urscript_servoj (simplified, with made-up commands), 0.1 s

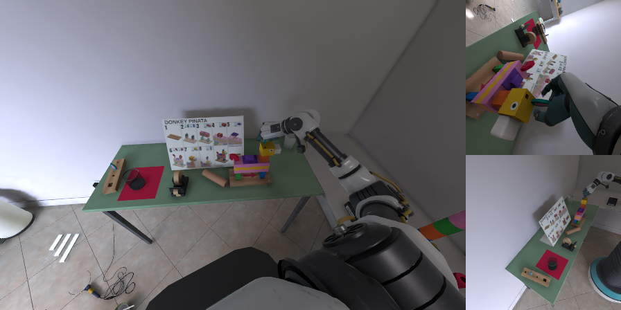R joints 11 57 104 78 -62 -68, 514 -415 285, 52 -18 -83, 38 93 4, 24, tips 15 20 124, 15 74 126, 7 44 74, -10 41 64, -21 39 59. Torso joints 445. Base. Head -25 46. Camera 64 -40 769, 63 -29 -72, -42 -91 0
servoj([0.1999, 0.9983, 1.8185, 1.3598, -1.0778, -1.1826])
rq_move(190)
set_thumb([0.015, 0.020, 0.124])
set_index([0.015, 0.074, 0.126])
set_middle([0.007, 0.044, 0.074])
set_ring([-0.010, 0.041, 0.064])
set_little([-0.021, 0.039, 0.059])
set_torso([0.445])
set_base([0.000, 0.000, 0.0000])
set_head([-0.4351, 0.8030])

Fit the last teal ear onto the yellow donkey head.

servoj([0.2187, 1.0218, 1.8321, 1.3751, -1.0918, -1.1590])
set_thumb([0.015, 0.019, 0.124])
set_index([0.015, 0.073, 0.126])
set_ring([-0.010, 0.041, 0.065])
set_base([0.000, 0.000, -0.0001])
